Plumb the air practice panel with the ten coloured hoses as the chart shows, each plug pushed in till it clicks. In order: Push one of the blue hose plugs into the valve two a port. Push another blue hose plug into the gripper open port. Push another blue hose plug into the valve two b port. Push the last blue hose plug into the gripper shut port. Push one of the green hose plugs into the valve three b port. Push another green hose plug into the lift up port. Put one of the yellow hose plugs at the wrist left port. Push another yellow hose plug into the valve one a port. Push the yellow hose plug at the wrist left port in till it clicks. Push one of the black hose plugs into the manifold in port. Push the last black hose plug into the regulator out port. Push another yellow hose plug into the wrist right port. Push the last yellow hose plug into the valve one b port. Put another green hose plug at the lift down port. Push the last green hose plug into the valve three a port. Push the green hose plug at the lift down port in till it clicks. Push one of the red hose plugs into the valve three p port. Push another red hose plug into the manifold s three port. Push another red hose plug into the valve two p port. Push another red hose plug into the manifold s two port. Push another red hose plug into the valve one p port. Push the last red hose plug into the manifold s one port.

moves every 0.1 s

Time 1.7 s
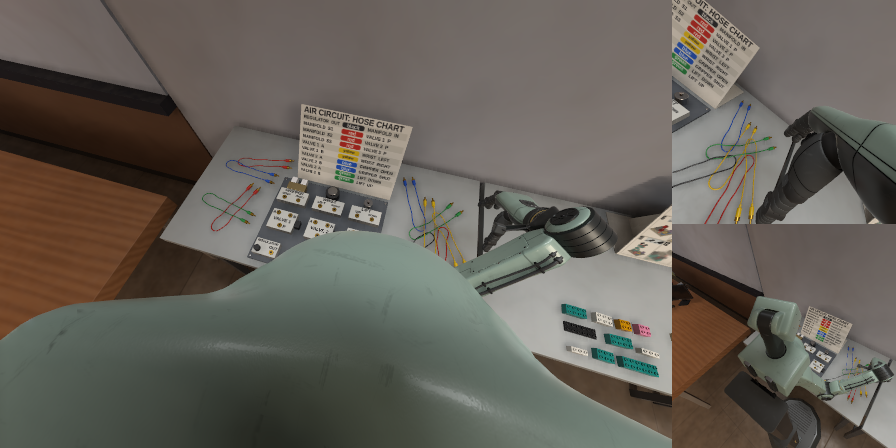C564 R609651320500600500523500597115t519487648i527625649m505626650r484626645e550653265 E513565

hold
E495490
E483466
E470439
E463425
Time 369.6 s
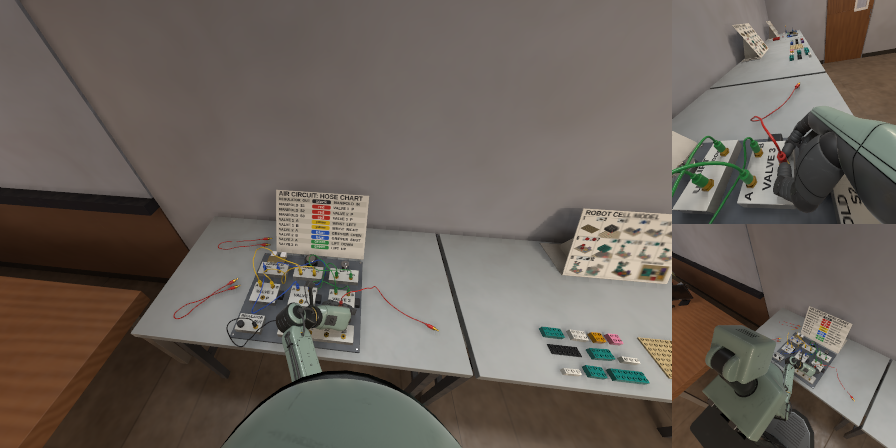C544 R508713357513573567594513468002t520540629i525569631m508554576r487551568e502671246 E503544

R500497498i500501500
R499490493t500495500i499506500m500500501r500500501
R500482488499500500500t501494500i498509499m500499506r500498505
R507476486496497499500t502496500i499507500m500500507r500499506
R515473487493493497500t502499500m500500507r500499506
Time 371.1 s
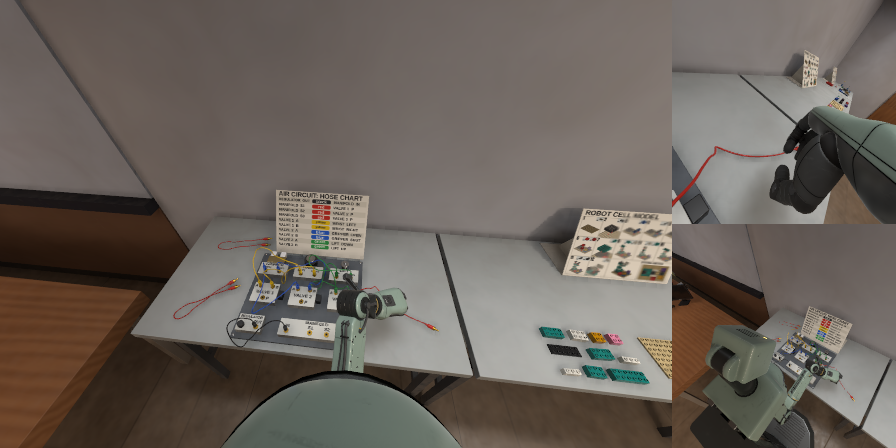C544 R547695346509598520596487525011t522535629i524578631m508553589r487549579e503671242 E503544

R541500499483484492500
R542500499483484492500
R543502498482483491500
R544505499482483491500
R542508499484485492500
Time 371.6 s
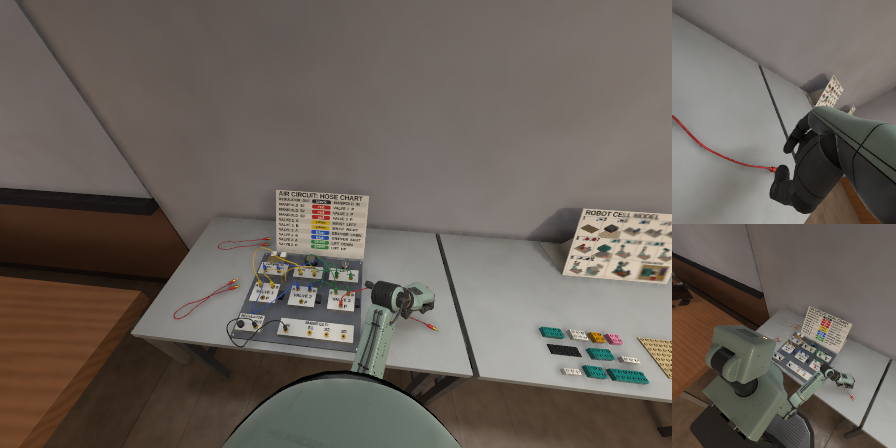C544 R571696344521597490580488558011t522535629i524578631m508553589r487549579e507671252 E503544

R539512498485486493500
R533518498488488494500
R526523498492492495500
R516524499496496497500
R508522500499498499500
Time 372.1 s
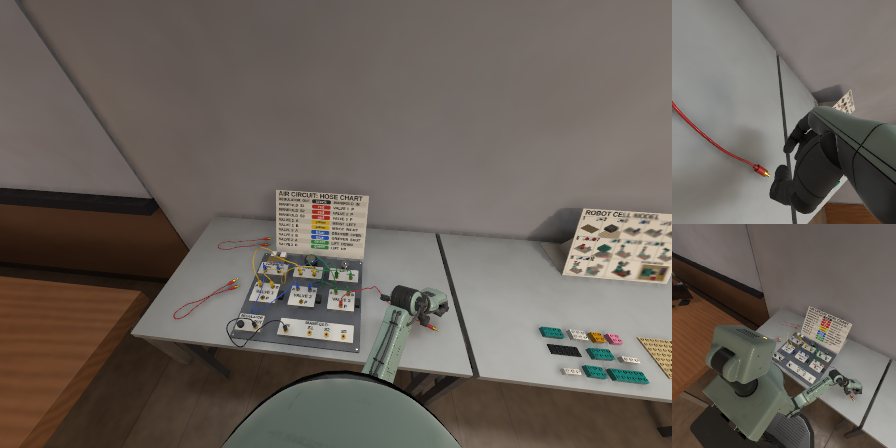C544 R588706342533591476567495574011t522535629i524578631m508553589r487549579e511670256 E503544

R502517500
R500512500
R500506500
hold
hold
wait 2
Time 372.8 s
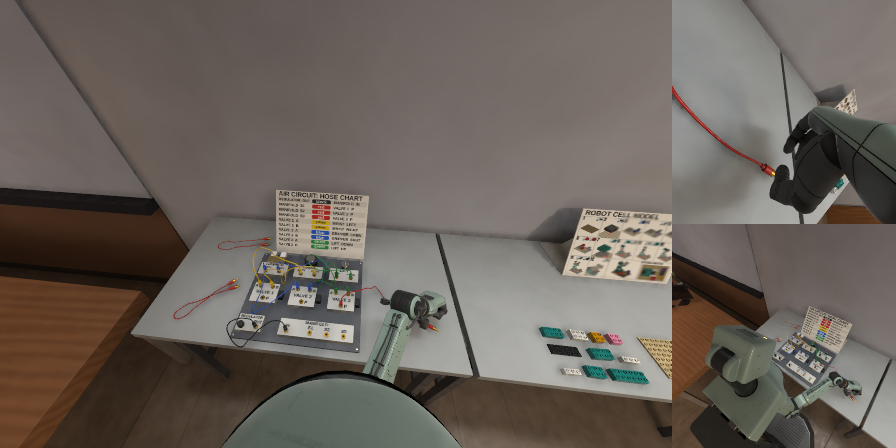C544 R589711342533591477567495574011t522535629i524578631m508553589r487549579e511670256 E503544

R503507497
R507515494
R508518492
R507518493500499500500
R505518496
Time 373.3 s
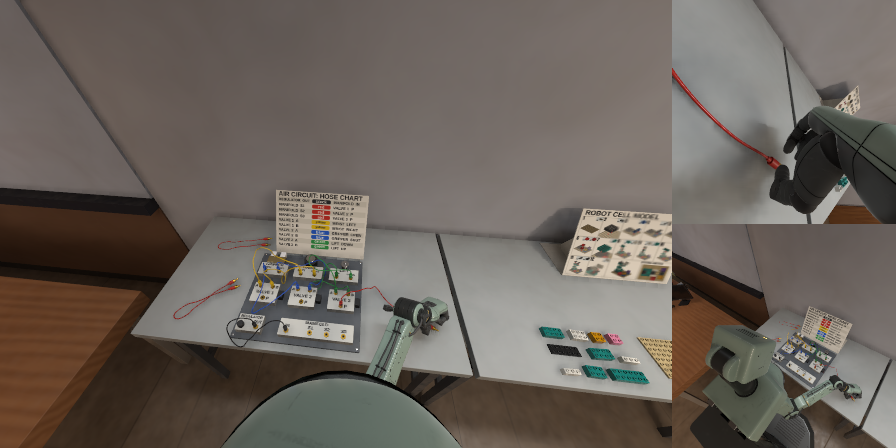C544 R592719339533591476566495575011t522535629i524578631m508553589r487549579e510670254 E503544

R502515498
R500511499
R500508500
hold
hold
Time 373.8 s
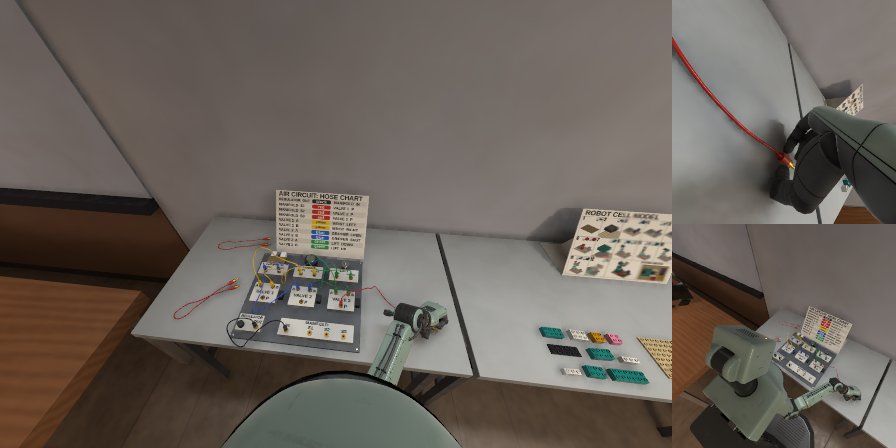C544 R593724339533591477566495575011t522535628i524577631m508553589r487549579e511670254 E503544

Rt501501500i500498500
Rt500505500i500495500
R499502500
R499503500i500495500
R500504500i501495500
R500505499
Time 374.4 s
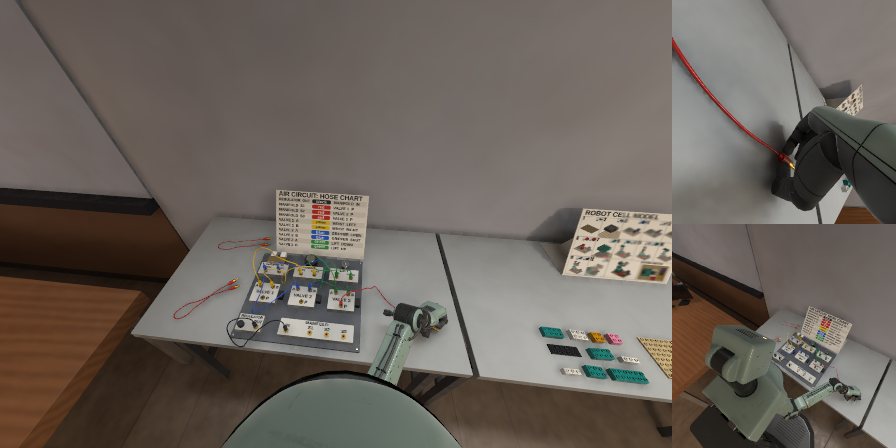C544 R593724339534591477566494575004t522540628i524572630m508553589r487549579e511670254 E503544

R499506499t501501501i501496501
Rt501498500i500500501
R499505498t502505497i501494497m500500498r500500499
R499502498t502513493i502488493m500500496r500500496
R499496499t502518491i503484491
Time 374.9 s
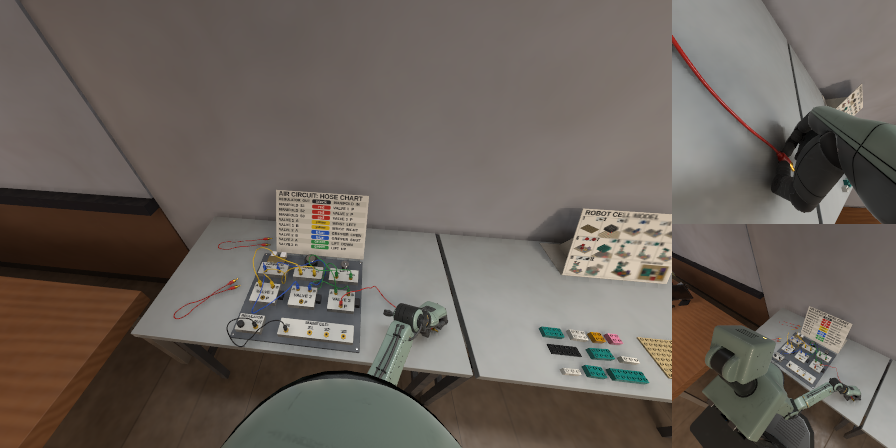C544 R593724339533591477566495575001t523541627i525569629m508553587r487549578e510670254 E503544

R499490500t502516492m500500496r500500496
R500485500t502514494i503486493m500500496r500500497
R500484499t501509496i501490495m500500496r500500497
R500484500t501506498i500492496m500500496r500501497
R500491500m500500496r500501497
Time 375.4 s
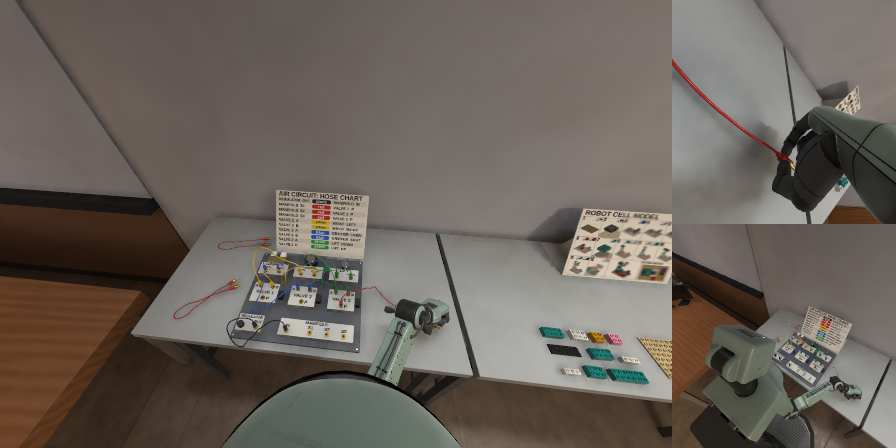C544 R592718338533591477566495575000t522542627i526569630m508553582r487549573e510670254 E503544

Rr500501497
Rm500500497r500501497
hold
Rm500501498r500501498
hold
R500498500
R497490501
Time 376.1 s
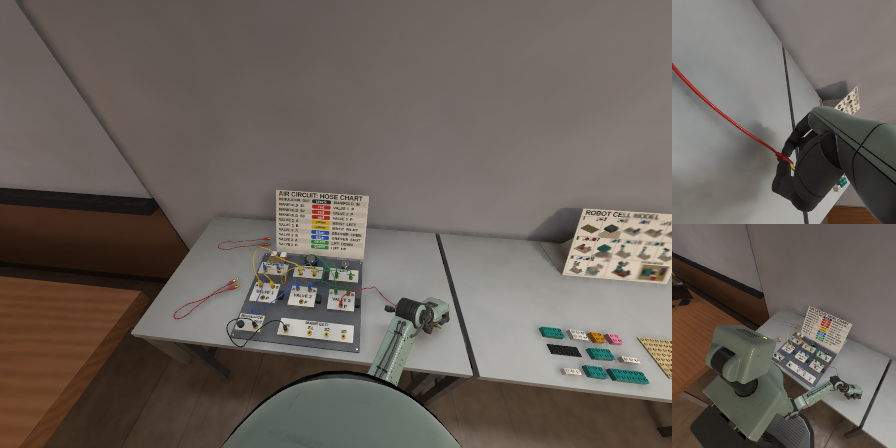C544 R592716338533591477566495575000t522542628i525568630m508554576r487551568e510670254 E503544

R491482502
R479479504
R467480506t501508497i501492495r500501500
R456479508502502501500t501510496i502490494
R451477508505505502500t501512495i502488493
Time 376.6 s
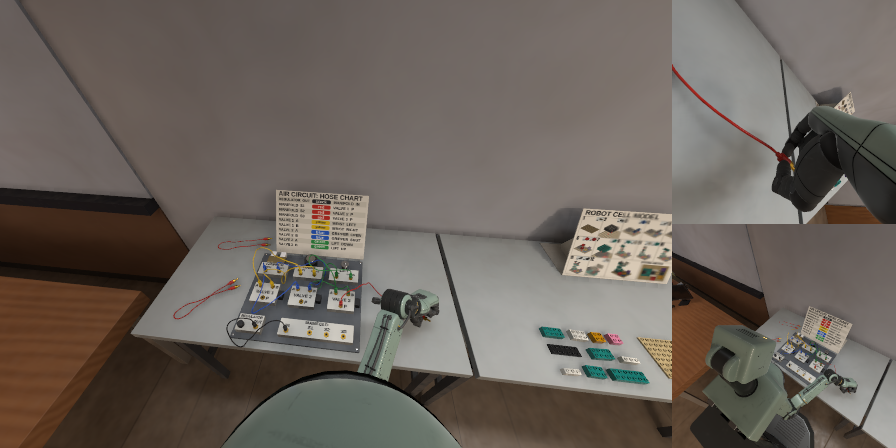C544 R578705341533592478567494574000t522542628i525568630m508554576r487552567e507671252 E503544

R451477508512509504500t502514494i503486492
R454479507518513506500t502515492i503485490
R460482506521515506500t502517491i503483489
R465485505522516507500
R468486505522516507500t503518491i503481488
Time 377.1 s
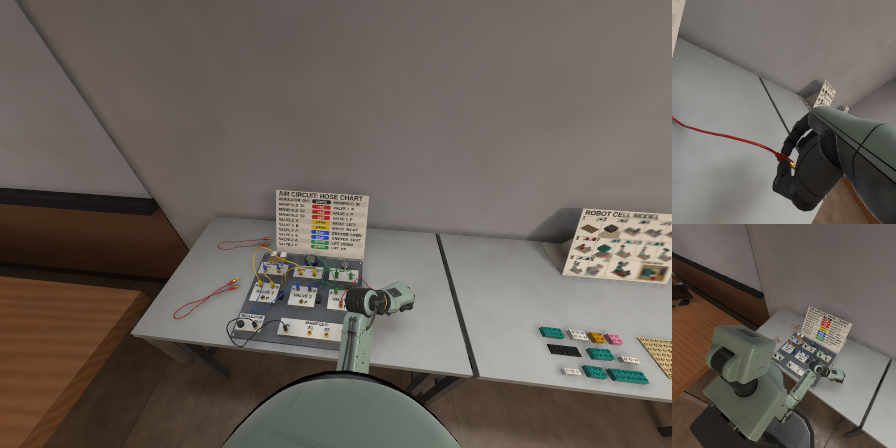C544 R554694346523597504583479551000t522543628i526568631m508554576r487552568e504671244 E503544

R471488504522516507500
R472489504522516507500
R473489503522516507500
R473489502521516507500
R473491502521515507500
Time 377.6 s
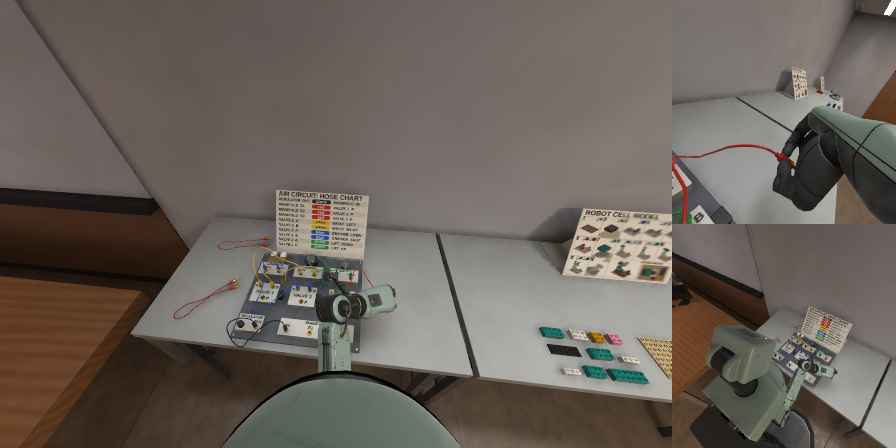C544 R538687349518591538596476512000t522543628i524568631m508554576r487552568e503671238 E503544

R473493500521514506500
R473496496520514506500
R474501491519514506500
R476507486518513506500
R479512482517512505500
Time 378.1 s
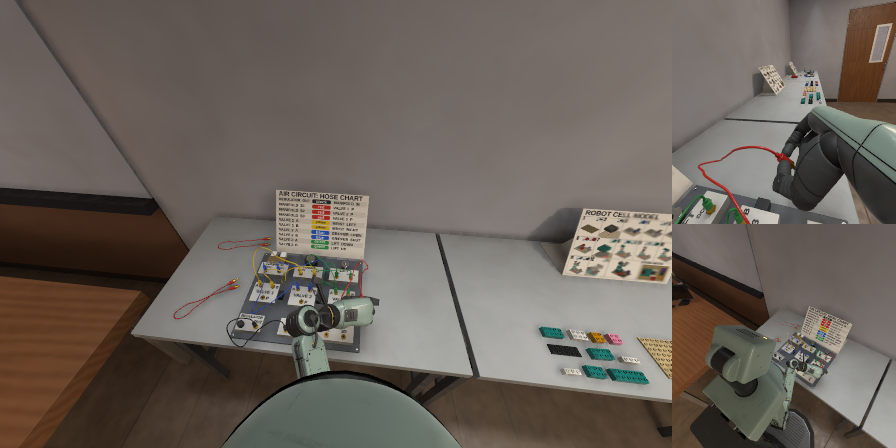C544 R525685348523574563597486481000t522542628i524568631m508554576r487552568e506671233 E503544

R481515479516512505500
R482518478515511505500
R483520478512509504500
R485522479509506503500
R487523482506504502500
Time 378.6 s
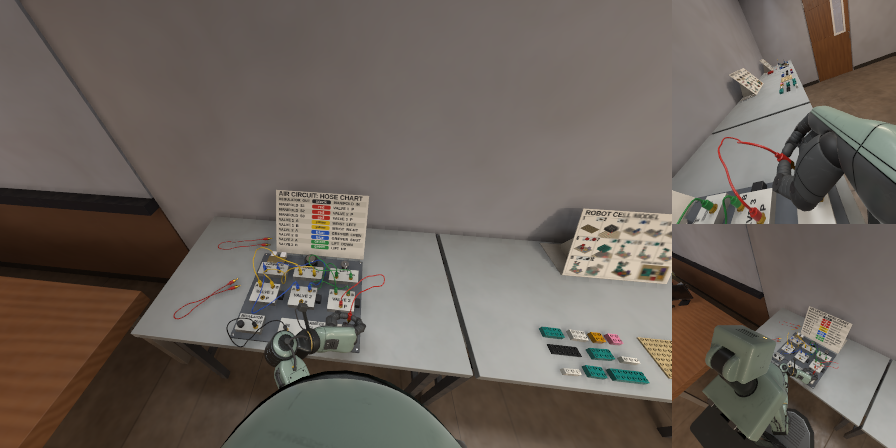C544 R514694335532555577591503460000t522542628i524568631m508554576r487552568e512670229 E503544

R492524488503503502500
R496523494
R498519498
R499514499
R500507500t502514494i503484490m500500499r500500499
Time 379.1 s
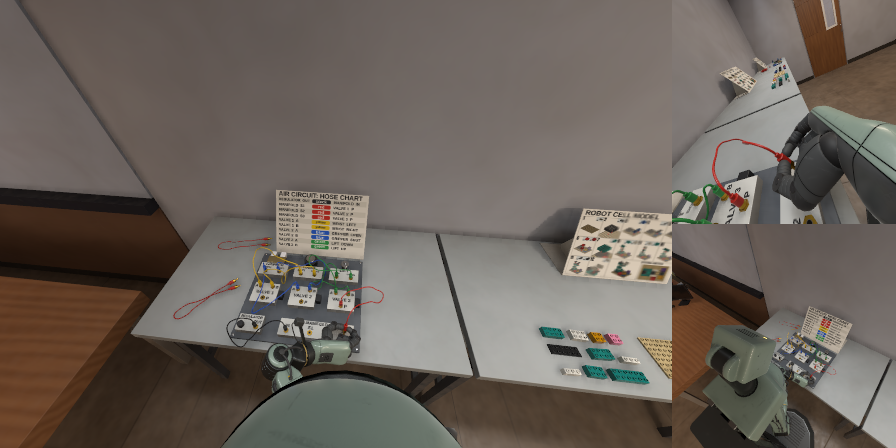C544 R512704332534553578590506457000t522542628i524568631m508554576r487552568e513670229 E503544

Rt502510496i503488492m500501498
Rt502507498i502490494
hold
Rm500500501
hold
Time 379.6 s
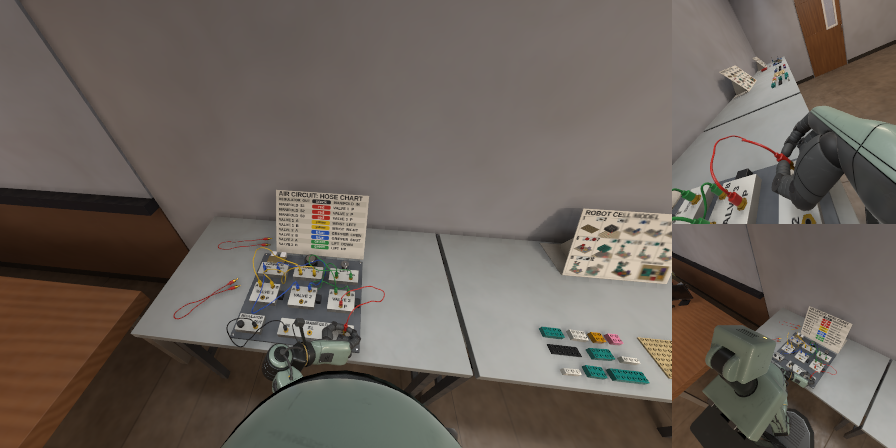C544 R512705332533554578590506457000t523542629i525568631m508555574r487552567e513670229 E503544

hold
hold
R500503499
R499506499501501501500
R499507500
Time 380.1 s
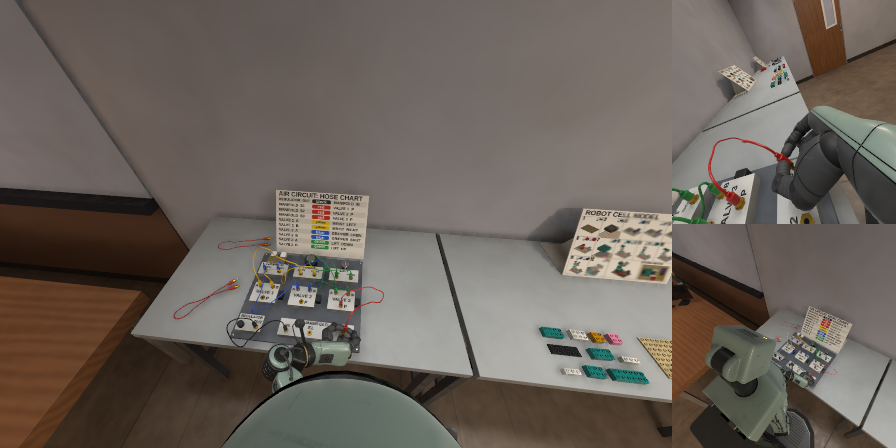C544 R512706332533553578590506457000t523542629i525568631m508555575r487552567e513670229 E503544

R500506500
R500505500
R500504500
R500504500
R500504499
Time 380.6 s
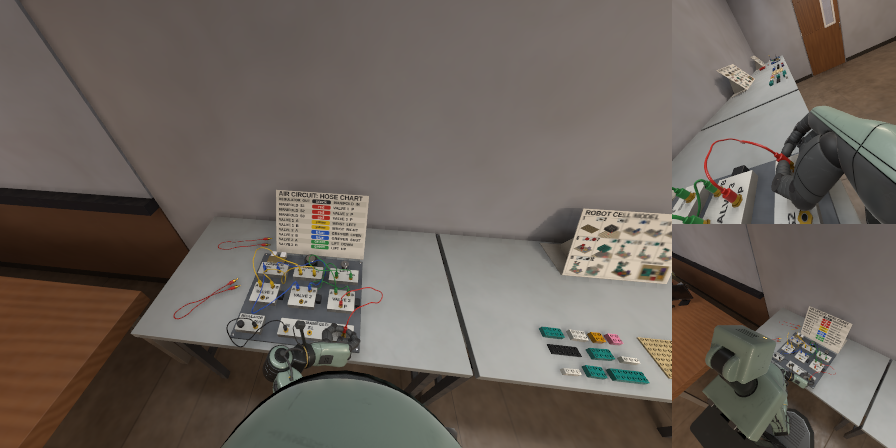C544 R512709332534553578590507457000t523542629i525568631m508555575r487552567e512670229 E503544

hold
Rt501509496m500499500r500500501
Rt501511495i502488492
Rt501513494i503486491
Rt501515493i503484490
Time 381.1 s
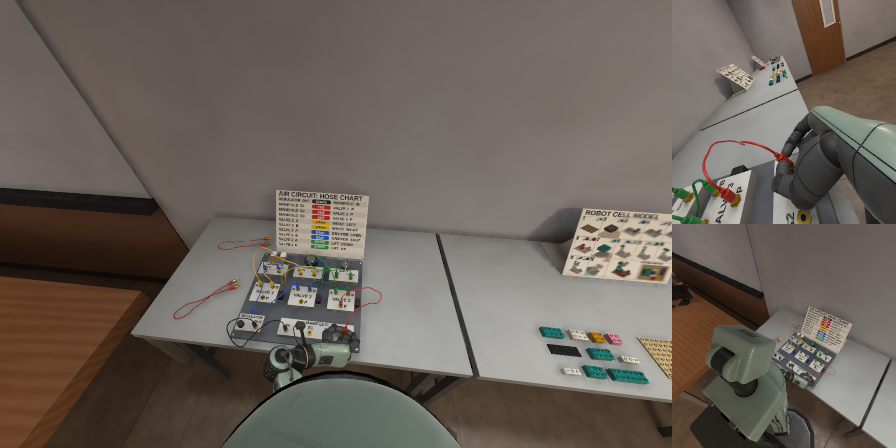C544 R512709332533553578590507457000t523542628i524568631m508554575r487552567e512670229 E503544

Rt502516492i504483488
Rt502518491i504481487
hold
Rt502517492i504482488
Rt501513494i503485490
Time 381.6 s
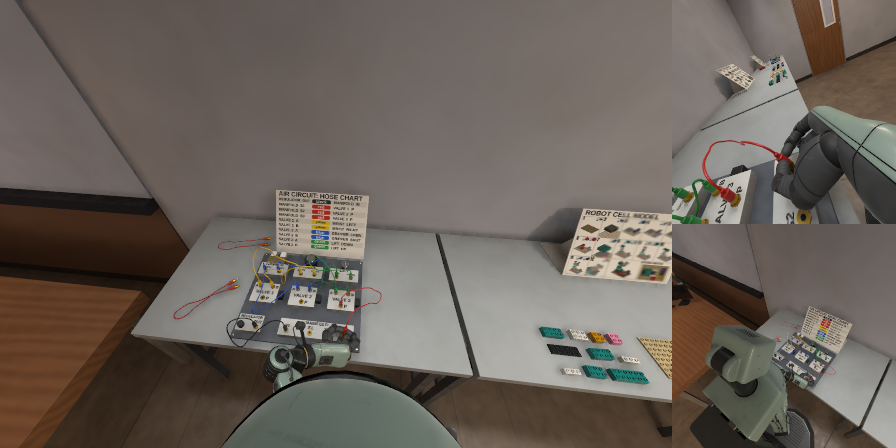C544 R512710332533553578590507457000t523542628i525568631m508554575r487552568e513670229 E503544

Rt500510496i502488492
R499501498t500508497i502489493
R498501496t500507498i502490494
R497502495t500506498i502491495
R497503495t500505498i502492495
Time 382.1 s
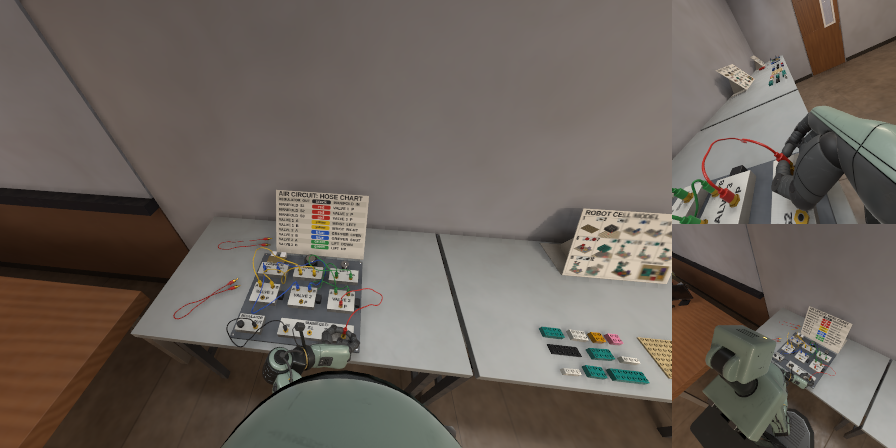C544 R511709331533553578590507457000t523541629i524568631m508554575r487552568e513670229 E503544

R497503495
R498503496499500501500t499505498
R498503498496500502500i501493495
R499502499492500503500i501493496
R499502500493500503500t500505498i501494496
